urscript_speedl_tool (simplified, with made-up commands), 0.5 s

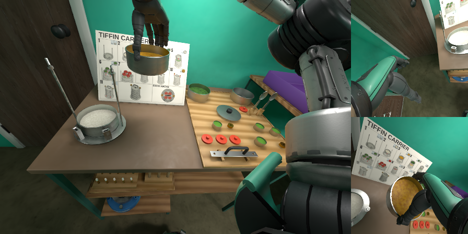R -70 114 407, 1 100 -1, 18 1 98, 96, tips 16 -21 118, 21 115 118, 4 115 121, -13 112 118, -28 107 100. L -398 145 59, 0 100 0, 56 0 -83, 96, tips 15 12 123, 21 -106 124, 4 -106 125, -13 -107 122, -28 -104 102. Base. Head -35 29. Camera 392, 10 66 75, 99 -15 0

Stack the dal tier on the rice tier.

right: speedl(in_tool([0.176, -0.101, -0.095, 0.01, 0.00, -0.27]), a=5)
right: rq_move(0)
right: set_thumb([0.000, -0.003, -0.001])
right: set_index([0.000, 0.000, 0.000])
right: set_middle([0.000, 0.000, 0.000])
right: set_ring([0.000, 0.000, 0.000])
right: set_little([0.000, 0.000, 0.000])
left: speedl(in_tool([0.000, 0.000, 0.000, 0.00, 0.00, 0.00]), a=5)
left: rq_move(0)
left: set_thumb([0.000, 0.000, 0.000])
left: set_index([0.000, 0.000, 0.000])
left: set_middle([0.000, 0.000, 0.000])
left: set_ring([0.000, 0.000, 0.000])
left: set_little([0.000, 0.000, 0.000])
set_base([0.000, 0.000, 0.000])
set_head([0.00, 0.00])
